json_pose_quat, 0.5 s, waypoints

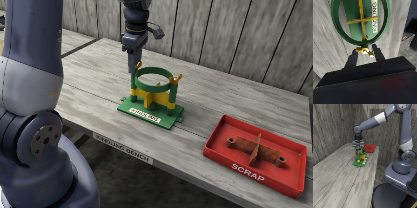R 455 177 938, 0 1 -100, -84 -54 -1, 46. Base. Camera 21 -398 1322, 56 58 -60, 76 -64 8
{"arm": {"position": [0.455, 0.177, 0.938], "rotation": [0.004, -0.879, 0.477, -0.001], "gripper": 0.046}, "base": [0.000, 0.000, 0.000]}

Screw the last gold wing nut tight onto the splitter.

{"arm": {"position": [0.419, 0.161, 1.020], "rotation": [0.001, -0.945, 0.326, -0.001], "gripper": 0.084}}
